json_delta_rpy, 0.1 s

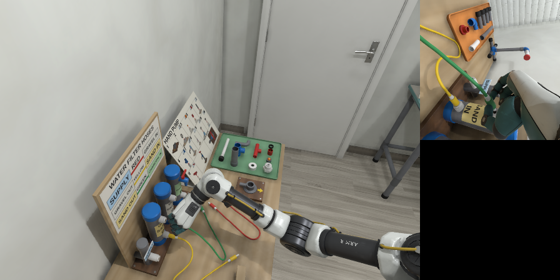R 652 -293 160, 67 1 -75, -2 100 0, 3, tips 18 34 106, 18 58 108, 7 45 63, -10 43 56, -22 42 51. Base. Camera 391 144 1001, 20 -72 -67, -96 -27 -1

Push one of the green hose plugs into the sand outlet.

{"arm": {"position": {"x": 1.2, "y": -0.1, "z": -0.1}, "rotation": {"roll": -0.1, "pitch": 1.8, "yaw": 0.2}, "grip": 0.00, "thumb": {"thumb_x": -0.3, "thumb_y": 1.4, "thumb_z": -0.9}, "index": {"index_x": 0.6, "index_y": -1.7, "index_z": -1.4}}}
